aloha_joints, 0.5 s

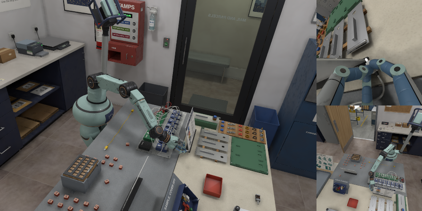R joints 26 68 57 87 37 52, 777 -233 907, 79 25 -56, -43 -42 -80, 0, tips 0 0 140, 11 2 146, -9 -1 143. Torso joints 315. Base. Camera 877 -1496 2023, -21 82 -53, 95 29 8
[0.462, 1.194, 0.996, 1.516, 0.641, 0.903, 0.00, 0.000, 0.000, 0.140, 0.011, 0.002, 0.146, -0.009, -0.001, 0.143, 0.315, 0.000, 0.000, 0.000]

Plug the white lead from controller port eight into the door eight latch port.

[0.491, 1.123, 1.060, 1.492, 0.668, 0.911, 0.02, 0.000, 0.005, 0.137, -0.011, -0.006, 0.131, 0.010, -0.006, 0.132, 0.315, 0.000, 0.000, 0.000]
